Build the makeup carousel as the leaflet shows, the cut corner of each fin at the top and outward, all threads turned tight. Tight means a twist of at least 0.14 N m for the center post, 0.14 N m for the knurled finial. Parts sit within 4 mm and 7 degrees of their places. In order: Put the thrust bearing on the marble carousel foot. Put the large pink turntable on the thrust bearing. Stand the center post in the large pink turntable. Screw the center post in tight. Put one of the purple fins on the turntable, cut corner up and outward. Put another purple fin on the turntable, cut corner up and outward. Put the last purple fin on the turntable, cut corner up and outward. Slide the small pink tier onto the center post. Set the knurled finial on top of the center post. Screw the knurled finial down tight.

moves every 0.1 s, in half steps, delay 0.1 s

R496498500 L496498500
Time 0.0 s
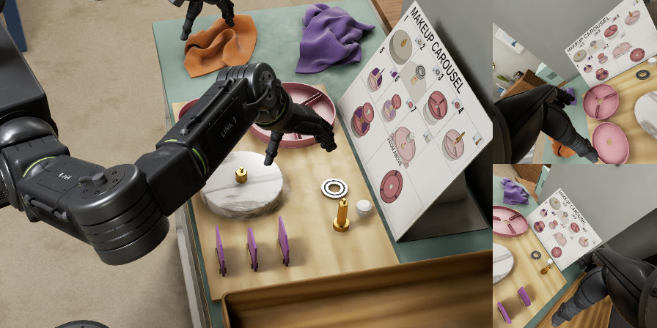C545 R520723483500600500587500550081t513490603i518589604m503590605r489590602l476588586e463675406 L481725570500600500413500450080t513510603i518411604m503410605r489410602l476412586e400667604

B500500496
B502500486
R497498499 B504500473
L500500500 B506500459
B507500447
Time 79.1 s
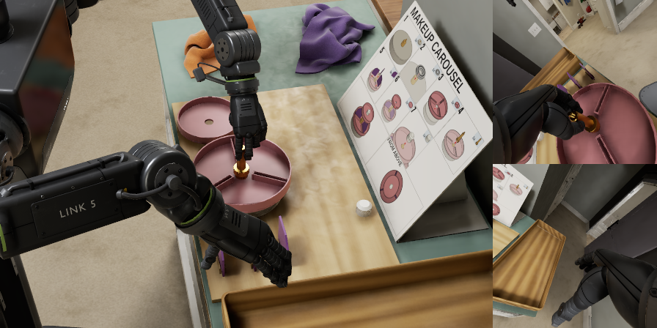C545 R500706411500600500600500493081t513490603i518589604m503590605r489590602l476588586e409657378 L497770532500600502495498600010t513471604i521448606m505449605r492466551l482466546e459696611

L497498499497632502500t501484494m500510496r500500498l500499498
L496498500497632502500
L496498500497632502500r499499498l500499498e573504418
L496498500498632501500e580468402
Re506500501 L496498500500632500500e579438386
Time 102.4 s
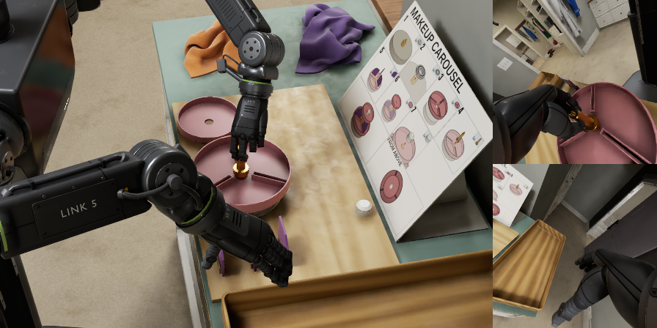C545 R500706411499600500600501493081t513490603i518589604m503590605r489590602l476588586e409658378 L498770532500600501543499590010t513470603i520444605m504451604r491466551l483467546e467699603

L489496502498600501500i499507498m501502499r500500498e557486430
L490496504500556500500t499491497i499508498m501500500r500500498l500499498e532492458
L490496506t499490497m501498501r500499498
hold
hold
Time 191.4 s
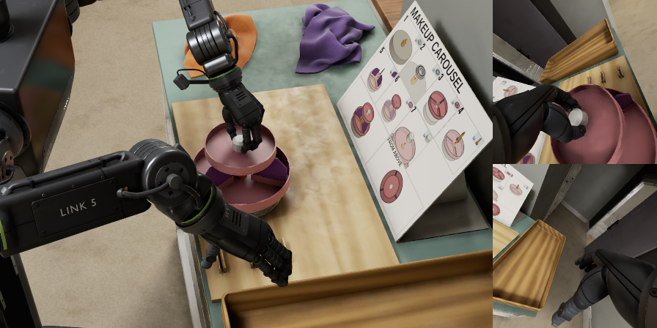C545 R500706411500600500600500493081t513490603i518589604m503590605r489590602l476588586e409657378 L497763532499600502452498587023t511477604i520441606m505441605r492467552l483467547e454692614

L498498501497612499500
L496498500496624500500r500500498l500500498
L496498500497634502500
L496498500497638502500e572522435
L494498502498640501500r500499498l500499499
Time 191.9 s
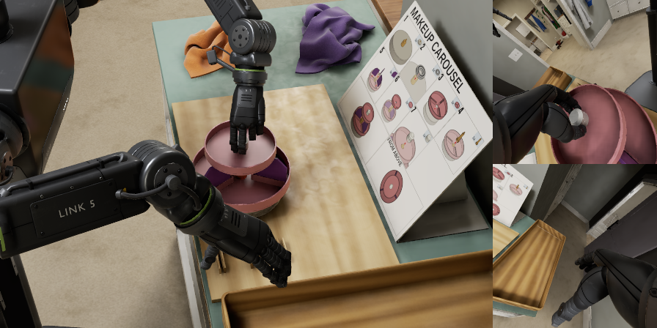C545 R500706411500600500600500493081t513490603i518589604m503590605r489590602l476588586e409657378 L497763532501600501531499595023t512477604i520441606m505442605r492467549l482467544e464695606

Re504498502 L493498500498638501500e580488406
L493498500501638502500e580458392
L494498502501636502500t504486496r500499499l500499499e576420373
L495498503503604501500e554424392
L496498505503560501500i499506498m500504498
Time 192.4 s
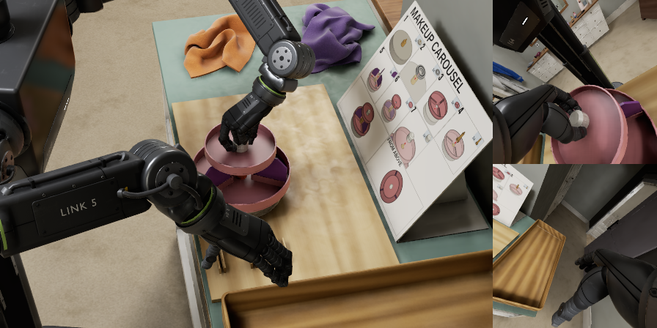C545 R500706411500600500600500493081t513490603i518589604m503590605r489590602l476588586e409657378 L497763532500600499598500522023t512480605i520444605m505445605r492465548l482466543e480686584

hold
Lr499499500
hold
L496498505t502486497
Lt501494499i500503500m500502500
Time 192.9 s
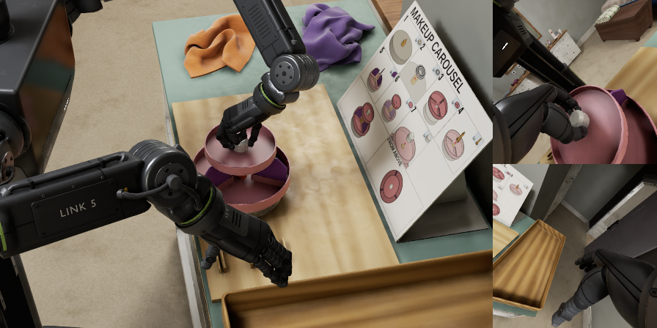C545 R500706411500600500600500493081t513490603i518589604m503590605r489590602l476588586e409657378 L497763532500600500600500505023t512480604i520444605m505444605r491465547l482465543e481683581

Lt501500500i500499500m501500500r501501500
Lt500501500i500499500m500499500
Lt501501500i500498500m500498500
Lt501501500i500497500m500497500
L498500501499496498500t501503500i500496500m500496500
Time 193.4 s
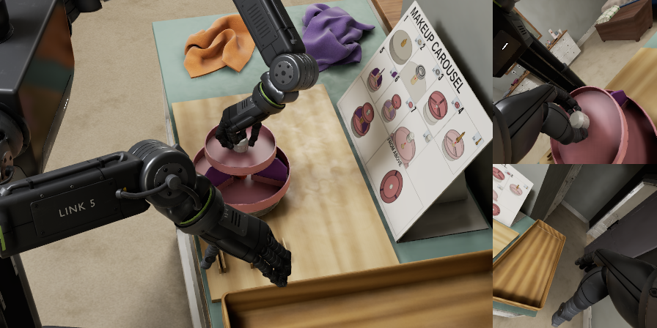C545 R500706411500600500600500493081t513490603i518589604m503590605r489590602l476588586e409657378 L496763532500600500600500505028t512483605i520442606m505442605r492465547l482465543e481683581

L498500501499468498500t501506500i500493500m500493500r500501503l500500502e492498517
L498500501500428500500t500504500l500501502
L497500502500394500500t500502500r499501506l500502505e460516578
L498500504500378500500i500499500l500501503e443538600
L498498504498374501500t500499500e430542606
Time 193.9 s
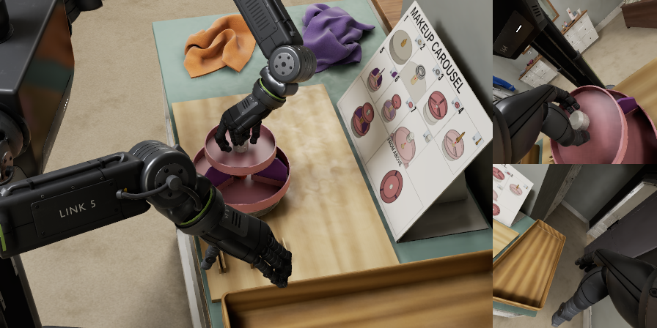C545 R500706411500600500600500493081t513490603i518589604m503590605r489590602l476588586e409657378 L497764532500600501588499547040t513487605i520435606m505435605r492467552l482467546e475686592

L499498506497374499500r500499503l500500501
L499498503499374498500r500500502l500500501
L498498501499374498500e430506568
L497498499497378499500l501500501e433514559
L497496499497384499500l501500501e445512544
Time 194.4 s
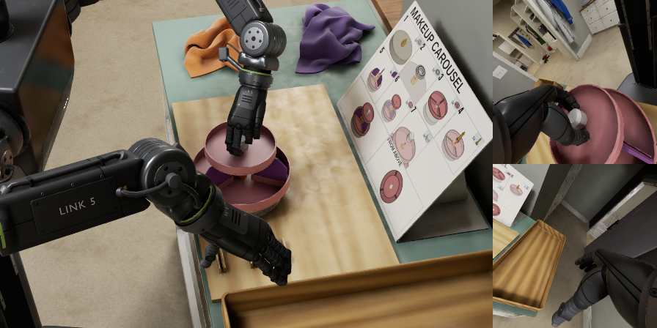C545 R500706411500600500600500493081t513490603i518589604m503590605r489590602l476588586e409657378 L497764533500600502514498599039t513487605i520435606m505435605r491467555l482467548e460689609

L496496498497390499500e454520536
L496496498497392499500l500500501
L496496498498392497500
L499496498498386497500
L501494497500378496500
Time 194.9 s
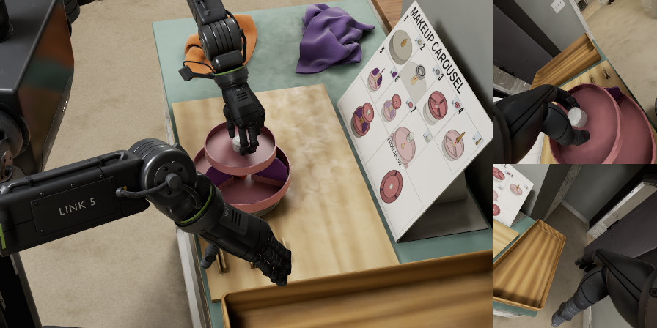C545 R500706411500600500600500493081t513490603i518589604m503590605r489590602l476588586e409657378 L496764533498600502436497577039t513487605i520435606m505435605r491467556l482467549e454695614

L503494498500374496500
L502496496500374496500e572524445
L498498494500386496500e597472417
L496498493501398497500e612390379
Re502504496 L500496500502414496500t500496500i500504500m500504500e598356364
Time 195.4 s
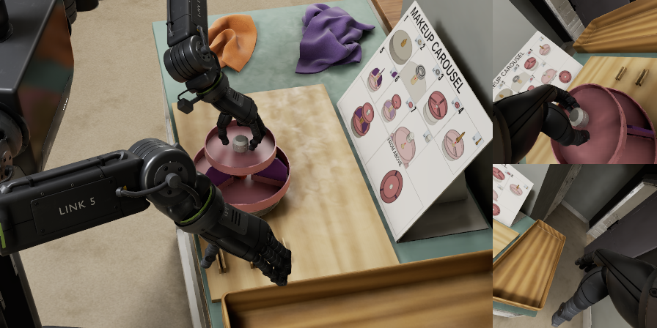C545 R500706411500600500600500493081t513490603i518589604m503590605r489590602l476588586e409657378 L496764531498600499400498498039t513487605i520435606m505435605r491467556l482467549e469694601

L503494508505442497500t500494500i500505500m500505500e562382389
Li500505500e527434435
Lt500495500i500506500m500505500e510464467
Lt500495500i500506500m501500500
Lt500495500i500501500
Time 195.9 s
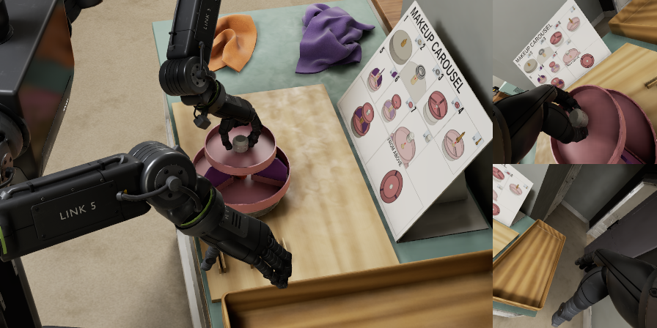C545 R500706411500600500600500493081t513490603i518589604m503590605r489590602l476588586e409658378 L496763532500600500406500466027t513480605i520440606m505440606r491467556l482467549e477677587

Lt500495500m500499500
Lt500495499i499505499m500504499
L499500503500514500500t500491497i499509498m499507498r500500498l500500499
L499500503500554500500t501487495i499512497m500508497l501500498
L498500504500598500500t501490497i499509498m500505499r500500497e438520596
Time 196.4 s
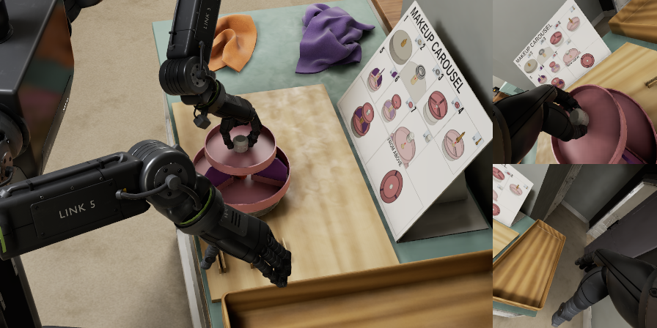C545 R500706411500600500600500493081t513490603i518589604m503590605r489590602l476588586e409658378 L497763532499600500404500471023t513478605i520442606m505442605r491467555l482467549e475677589

L495498503500626500500t501488497l501500498e409546629
L495498503499636498500t501487497m500504499r500500498l500500498e398558627
L496498505497636499500t501486496i499509497m500506498r500500498e409544596
L495498503497630499500i498510497m500507498r500500498l500500498e442510551
L496498500494610499500i498512497r500500498
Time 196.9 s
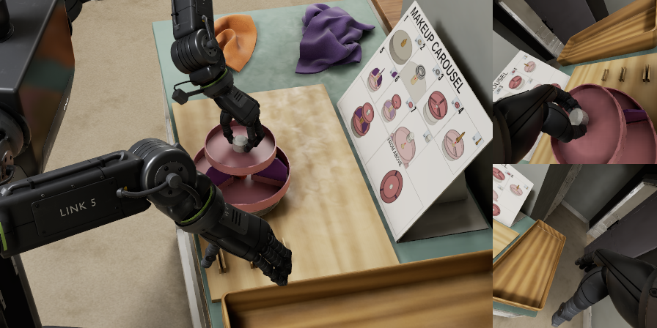C545 R500705411500600500600500493081t513490603i518589604m503590605r489590602l476588586e409658378 L496764532498600502419497559023t513476604i521441606m505441605r492467552l482467546e458684610

L497498499494588499500t502489497r500500498l500499498e510446479
L498496501496574498500r500499498e517462478
L500498500499572498500e511514495
L497498499499586498500e503570512
L494498502498604501500t497487496i499511497r500499499l500499499
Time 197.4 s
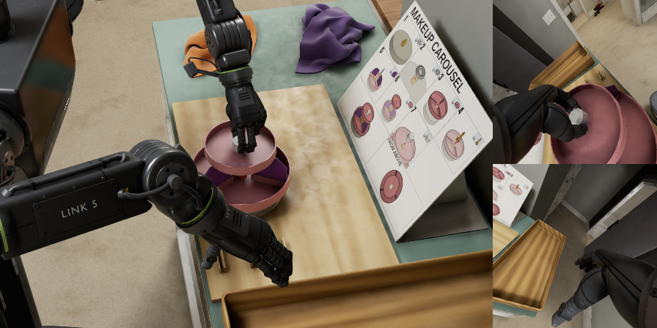C545 R500706411500600500600500493081t513490603i518589604m503590605r489590602l476588586e409658378 L497764532500600502472498596023t517477604i520442606m505443605r492466549l482466544e459682609

L494498502497622502500t495486496m500505498
L497498502497632502500
L496498500497638502500t493488496r500499499e570530432
L496496500498636501500e575510417
L499496498498602501500t492489496i499507498m501508497
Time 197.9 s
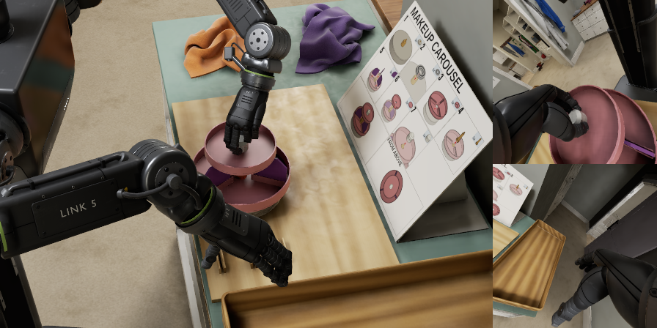C545 R500706411500600500600500493081t513490603i518589604m503590605r489590602l476588586e409657378 L496764533500600500560500580019t518475604i520445605m504441605r492465548l482465543e470693600

L502496496500556500500t491489496i500504499r500499499
hold
Lt489491497i500501500
L503496493
Lt492493498m500506498
